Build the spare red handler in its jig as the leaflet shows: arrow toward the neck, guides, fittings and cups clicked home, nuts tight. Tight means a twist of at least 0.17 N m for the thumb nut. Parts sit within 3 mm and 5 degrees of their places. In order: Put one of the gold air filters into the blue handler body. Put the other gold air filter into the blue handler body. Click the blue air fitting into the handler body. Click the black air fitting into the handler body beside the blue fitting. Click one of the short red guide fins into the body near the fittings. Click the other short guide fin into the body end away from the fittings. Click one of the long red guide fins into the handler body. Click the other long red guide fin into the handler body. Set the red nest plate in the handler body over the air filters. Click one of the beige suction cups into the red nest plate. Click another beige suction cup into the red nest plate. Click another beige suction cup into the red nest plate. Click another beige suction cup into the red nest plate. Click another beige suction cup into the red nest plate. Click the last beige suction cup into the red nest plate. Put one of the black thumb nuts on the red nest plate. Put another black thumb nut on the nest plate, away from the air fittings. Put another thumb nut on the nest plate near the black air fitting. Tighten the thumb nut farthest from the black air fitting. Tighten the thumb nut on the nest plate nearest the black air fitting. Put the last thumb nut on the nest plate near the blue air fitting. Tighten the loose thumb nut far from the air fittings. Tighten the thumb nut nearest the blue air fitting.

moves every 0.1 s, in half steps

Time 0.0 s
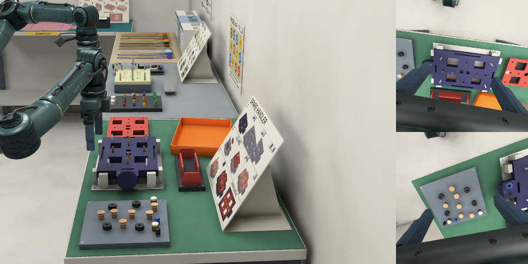C520 R430638602499600500501500600110e398610540 L414619677499600500502500600110e348569712

hold
R500494500 L500494500
R500480500e500482500 L500480500e500482500
R500464500e500464500 L500464500e500464500
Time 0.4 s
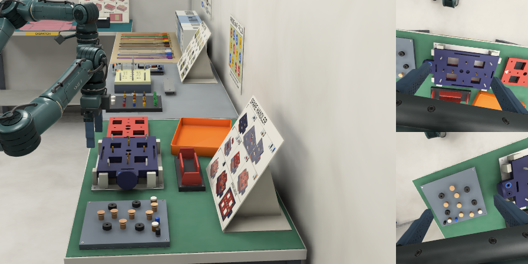C520 R430634602499600500501500600110e398608540 L414616677499600500502500600110e348568712

R500456500e500456500 L500456500e500456500
R500458500e500458500 L500458500e500458500
R500464500e501462498 L500464500e500460500
R500480500e501478498 L500482500e501476503
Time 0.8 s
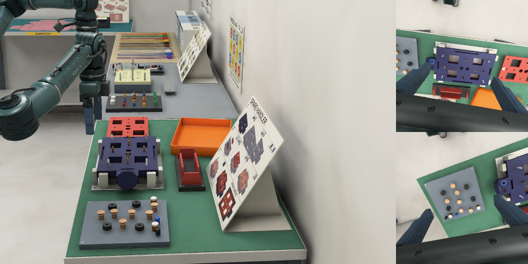C520 R430626602500600500501500600110e398599540 L414608677499600500502500600110e348558712

R500496500
hold
hold
hold
hold
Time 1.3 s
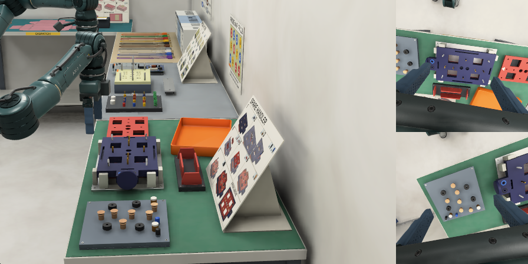C520 R430626602499600500501500600110e399598540 L414608677499600500502500600110e348558712

B501502500
B503505501
B507510502
B510514503
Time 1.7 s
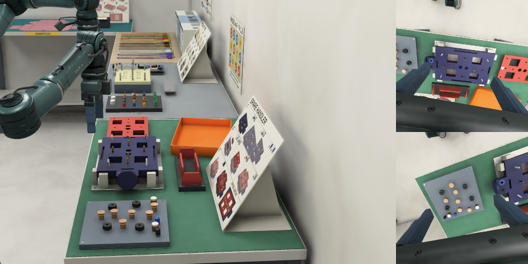C520 R431626604500600500501500600110e400598542 L415608679499600500502500600110e349557714

B513519504
B515523505
B518527506
B520530507
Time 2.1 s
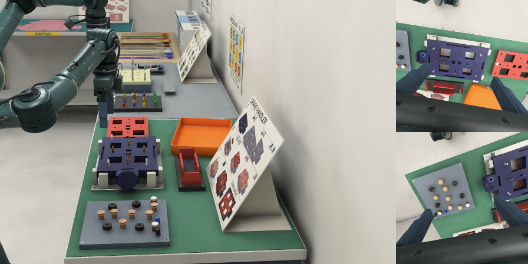C520 R438626616500600500499500600110e408598553 L421608691499600500500500600110e354557725

B522532507
B524534508
B525536508
B525538508
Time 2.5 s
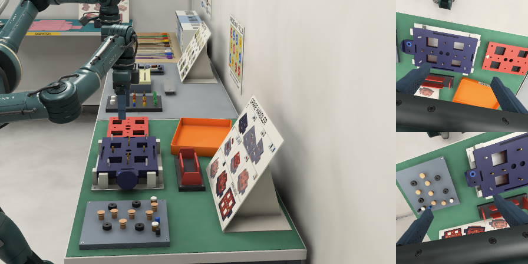C520 R448626633499600500497500600110e419598570 L429608708499600500498500600110e362557740

B525538508
B525538509
B524536508
B523535508
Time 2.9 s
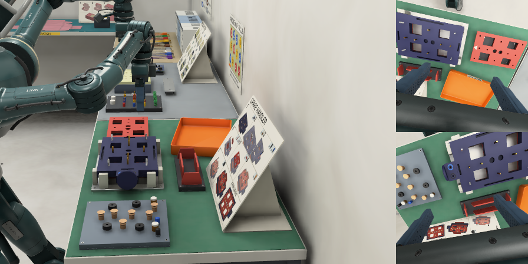C520 R458626653499600500494500600110e431598589 L438608727499600500495500600110e369557758

B522533507
B521531507
B519527506
B517524505
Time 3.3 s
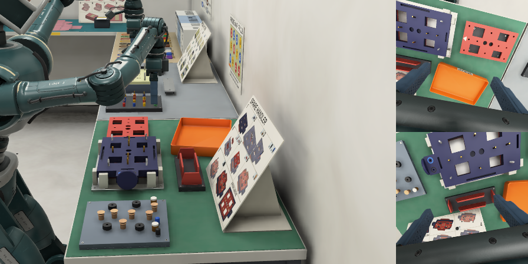C520 R467626670499600500492500600110e440598605 L444608744499600500493500600110e375557772

B514521505
B511516504
B508511503
B505507501
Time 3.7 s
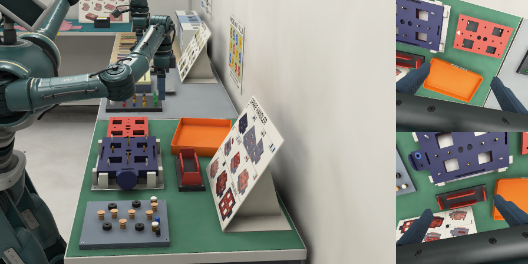C520 R471626679499600500491500600110e446598614 L448608753499600500492500600110e379557781

hold
hold
hold
hold
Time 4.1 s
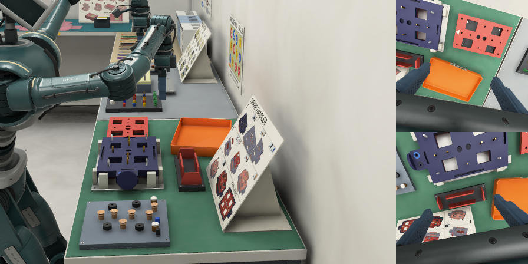C520 R471626680499600500491500600110e446598615 L448608753499600500492500600110e379557781

hold
hold
hold
hold
E490502
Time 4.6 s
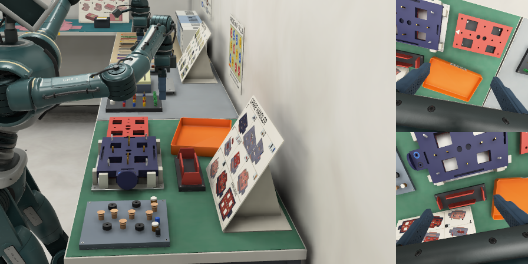C520 R471626680499600500491500600110e446598615 L448608753499600500492500600110e379557781

E465507
E434514
E414518
E414518
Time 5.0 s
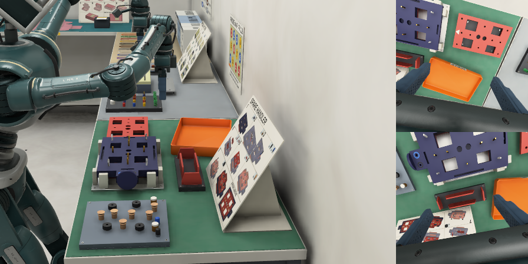C520 R471626680499600500491500600110e446598615 L448608753499600500492500600110e379557781

E437513
hold
hold
hold
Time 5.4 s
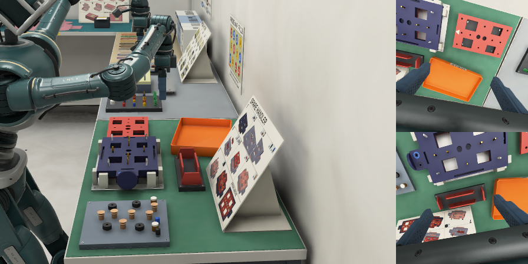C520 R471626680499600500491500600110e446598615 L448608753499600500492500600110e379557781

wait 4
L500500502
L498498506500498500500
L495496514500496498500
L495496522500494496500
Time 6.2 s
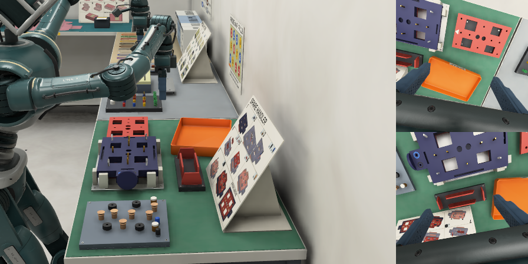C520 R471626680499600500491500600110e446598615 L448607754500600500491500600110e378558782

L491496530498492494500e473502511
L488494537498490494500e465502512
L484494543498488494500e461508516
L482496549496488492500e457514518
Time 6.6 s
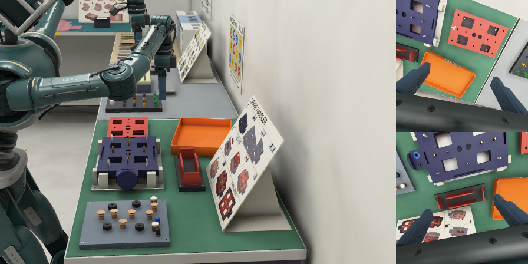C520 R471626680499600500491500600110e446598615 L445606762504600499483501599110e371559785

L477498553496486492500e453518520
L475502555494484492500e451524522
L473508555492486492500e451530524
L473514553492486492500e451536526
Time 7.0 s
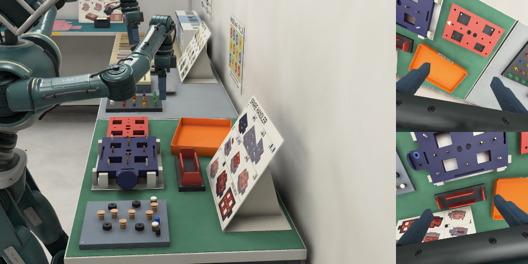C520 R471626680499600500491500600110e446598615 L440607774511599495473508596110e360565790

L474518549490486492500e453542526
L476524541488488491500e457546524
L480532533488492491500e461554524
L485536525486494491500e469558522
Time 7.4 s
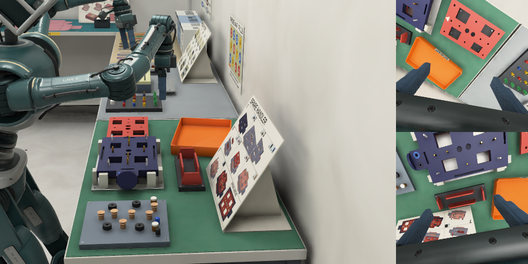C520 R471626680499600500491500600110e446598615 L434612783519597488466518592110e351575796

L491540516486496491500
L500544504484500491500e487566521
L506546492484502493500e499566520
L511548485486504495500e509570518
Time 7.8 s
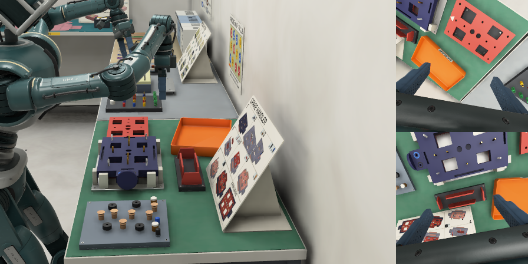C520 R471626680499600500491500600110e446598615 L434622784526594477467531589110e347590800

L517550477488506499500e523566515
L524548467490508502500e531562514
L526546459492512502500e541558512
L530538451496514502500e550552506
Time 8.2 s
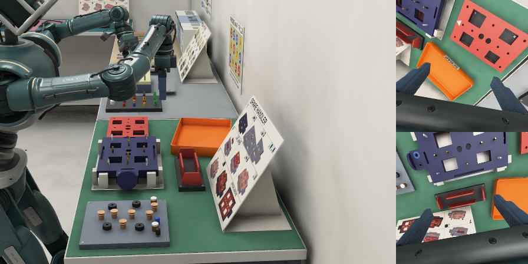C520 R471626680499600500491500600110e446598615 L439632777524592468473538588110e354603803

L533534448498514502500e558544503
Re498498498 L533530446502516504500e560532499
L531528447506516506500e566522497
L528524451512514509500e568514493
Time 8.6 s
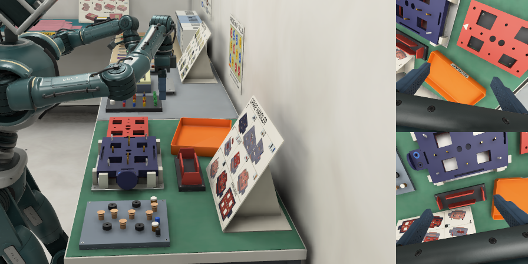C520 R471626680500600500491500600110e446598615 L446639766517593467482536591110e367611803

L524524459515512513500e571504489
L520522467517510513500e565496487
L519516471519508511500e561494485
L517510477522506509500e555488485
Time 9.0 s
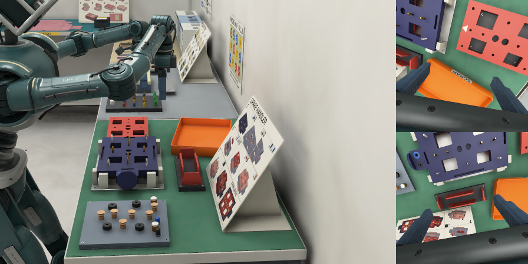C520 R471626680499600500491500600110e446598615 L451644758506597478487522597110e381611800

L515506481522506507500e545486486
L513502487520506505500e541484486
Re500502500 L510500491518504505500e533484488
L508500492514502503500e527486487
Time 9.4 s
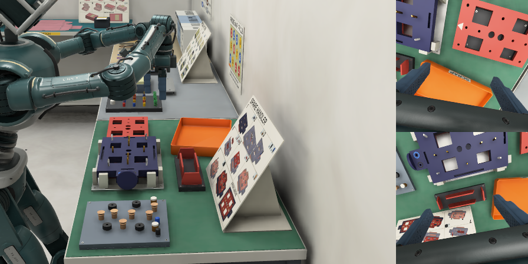C520 R471626680499600500491500600110e446598615 L453644755501600493490507599110e391608797

L506498494512502501500e518488491
L504498498508502500500
hold
L502500500502500500500
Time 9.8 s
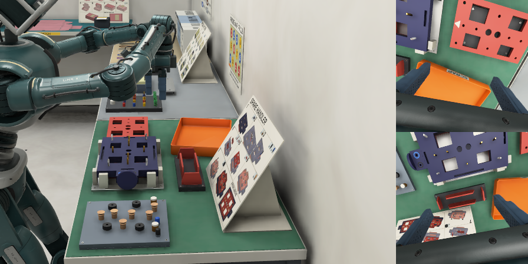C520 R471626680499600500491500600110e446598615 L454644754500600499491501600110e393606795

hold
hold
R500502498500500500460
R499510488500494500460e501498484
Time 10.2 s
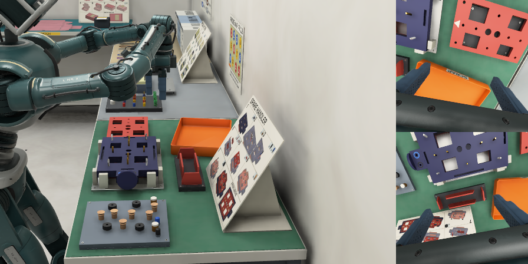C520 R471626680499600500491500600107e446598615 L455644754500600500491500600110e394606795

R499520474500488500460e500494464
R499532446500478500460e495488430
R498542422500470500460e491486407
R497548408500466500460e487504403
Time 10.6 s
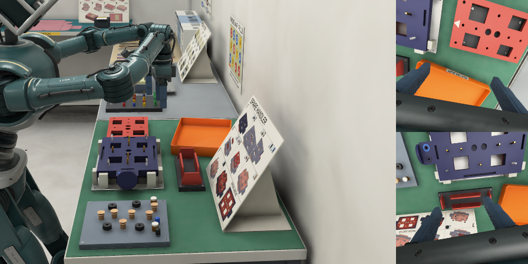C520 R471633669500600500476500597071e445596601 L455644754500600500491500600110e394606795

R497550404500464500460e481524401
R499552402500462500465
R499554404500462500500
R497558404500462502500
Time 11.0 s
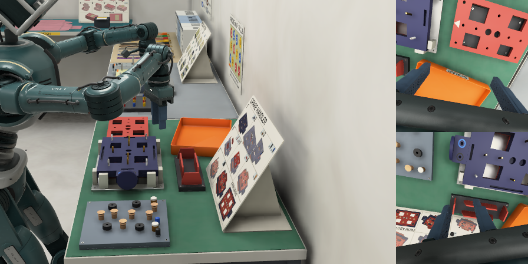C520 R470645648500600501449499586035e440603580 L455644754500600500491500600110e394606795

R497558406498462502500
R497562408498462500500
R498566412500462500500
R498572418500462500500e455524444
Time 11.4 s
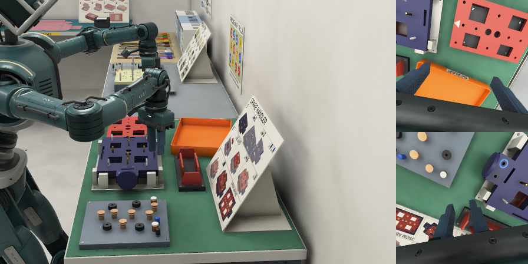C520 R469658628500600501427499568027e430611564 L455644754500600500491500600110e394606795

R498580424500462500500e454526450
R497578442500466500500e464530464
R498572460500472500500e475530479
R501556478498478500500 L500500500
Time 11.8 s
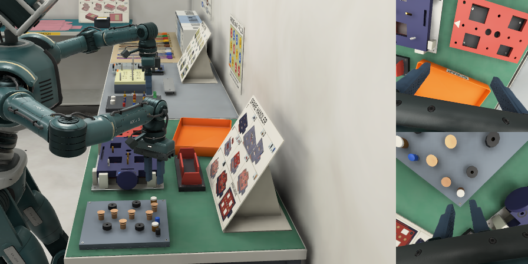C520 R468675615499600501412499548027e422617556 L455644754500600500491500600110e394606795

R500536490498486500500
R500518498500494500500
hold
hold
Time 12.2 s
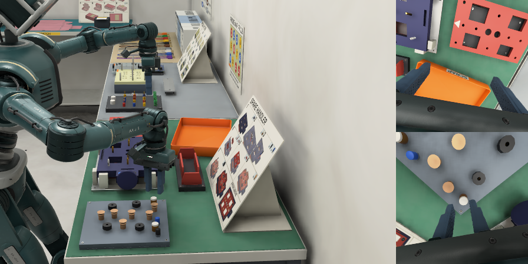C520 R469680613499600501409499542027e422618556 L455644754500600500491500600110e394606795

hold
R498514502
R496528502
R496534502
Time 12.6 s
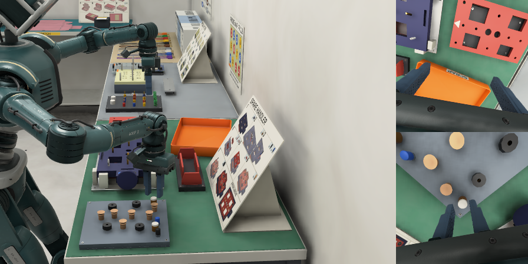C520 R468684614499600500409499542027e422620556 L455644754500600500491500600110e394606795

R500528502
R500518500
hold
hold
R500500500500500500472
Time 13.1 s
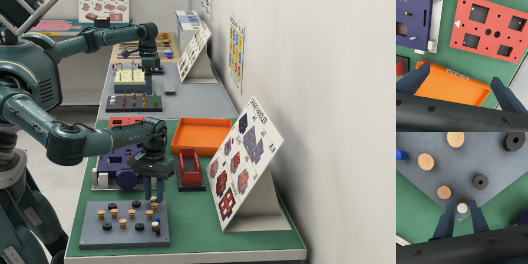C520 R468687614499600500409499542027e422621556 L454644754500600500491500600110e394606795

hold
hold
hold
hold
hold
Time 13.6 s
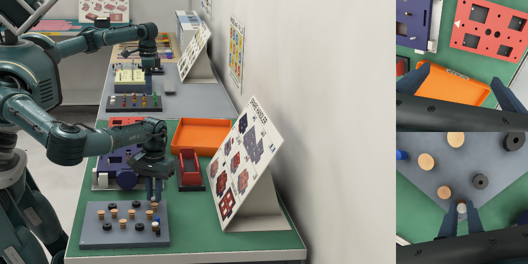C520 R468687614499600500409499542017e422621556 L455644754500600500491500600110e394606795

R500476500
R498452504
R491446522
R484450545
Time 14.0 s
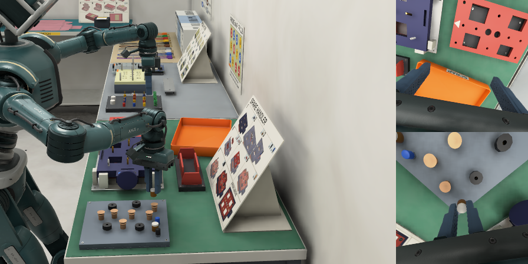C520 R467679616499600501409499542017e422619556 L454644754500600500491500600110e394606795

R479458569
R472466585e540488542
R469472593
R467476595
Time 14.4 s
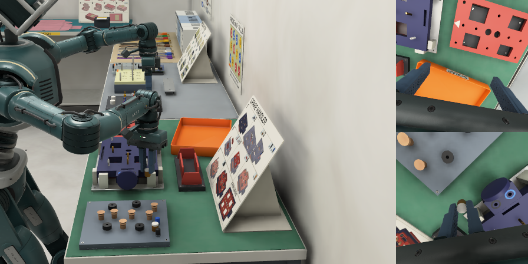C520 R462671633499600500409499542017e430617565 L455644754500600500491500600110e394606795

R467480595
R467482597
R467486597
R467490595
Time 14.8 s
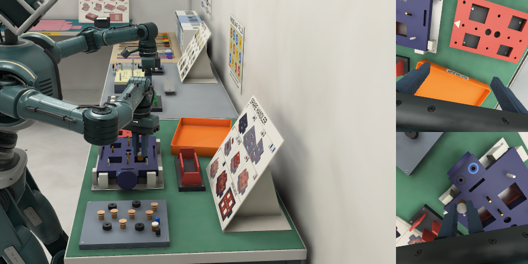C520 R454667654499600500409499542017e440617581 L454644754500600500491500600110e394606795

R467492595e530494582
R467494597502500498500
R467500599
R467508595
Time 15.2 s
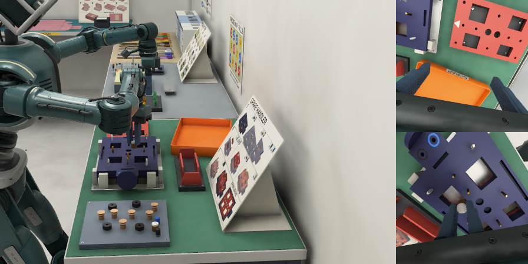C520 R447666675500600500409500542017e445617600 L454644754500600500491500600110e394606795

R472516581
R479522563
R486524539
R493522520
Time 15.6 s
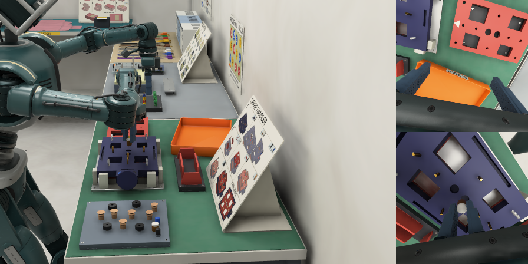C520 R443670689500600500409500542017e446619614 L455644754500600500491500600110e394606795

R498514506
hold
hold
hold
R500502500
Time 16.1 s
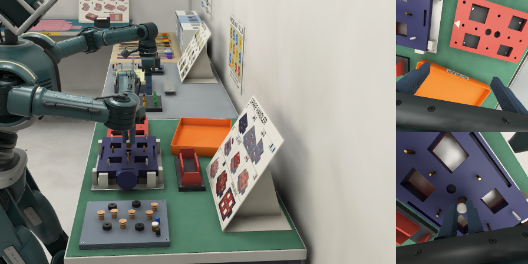C520 R442672690500600501409500542017e446620614 L455644754500600500491500600110e394606795

R500504500498500502500
R498506498
R498506498
R500506500
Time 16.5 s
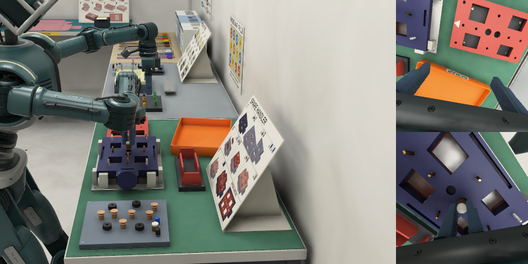C520 R442673689499600500409499542017e446621615 L455644754500600500491500600110e394606795

R500508500
R500512500
R500516500
R500518500
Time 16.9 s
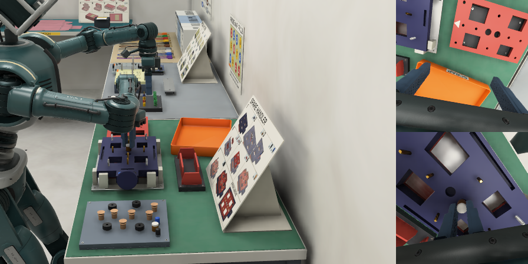C520 R442676689499600500409499542017e445622615 L454644754500600500491500600110e394606795

R500516500
R500510500
hold
hold
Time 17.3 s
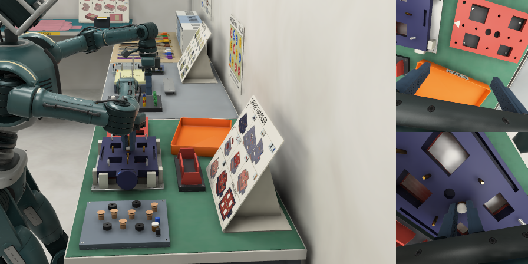C520 R442678689499600500409499542017e445623615 L455644754500600500491500600110e394606795

hold
R500500500500500500514
R500500500500500500511
hold
hold
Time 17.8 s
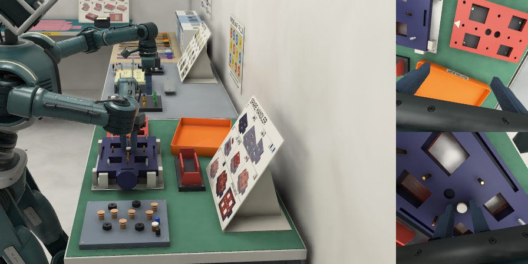C520 R442678689499600500409499542028e445623615 L455644754500600500491500600110e394606795

R500492500
R500478498
R505468486500498500500
R510468462500496500500e504478464
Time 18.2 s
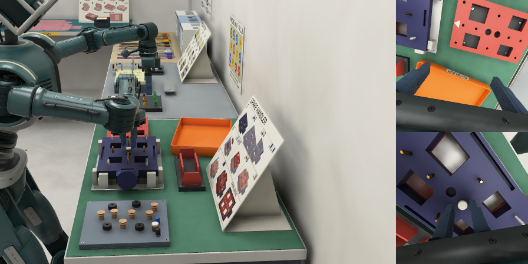C520 R442674688499600500409499541028e445621614 L454644754500600500491500600110e394606795

R517472437500494500500e501480436
R522478415500494500500e496484416
R525486403500492500500e489488405
R527490399500490500500e481490403
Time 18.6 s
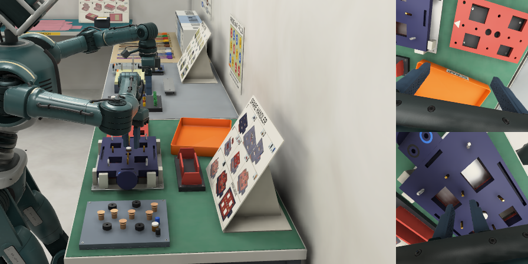C520 R447669671499600500407499537028e445618596 L454644754500600500491500600110e394606795

R527494399498492500500e474492409
R527498399498492502500e468496412
R527498401500492502500e462494414
R527500401500492500500e456494416
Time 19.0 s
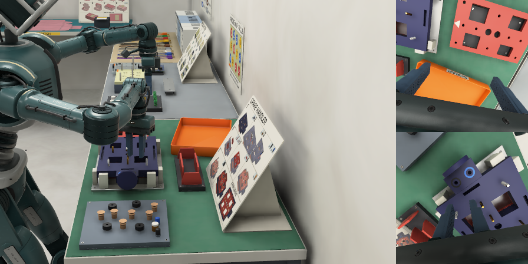C520 R452668649499600500405499531028e438616576 L455644754500600500491500600110e394606795

R527500399498490500500e452494420
R527504399498490500500e450492427
R529504399498492500500
R527504399500492500500
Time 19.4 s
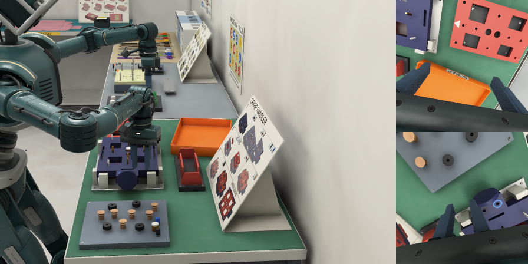C520 R458669627499600500403499524028e427615560 L455644754500600500491500600110e394606795

R527506399500492500500
R527508399498492500500
R527510401498492500500
R527514399500492500500
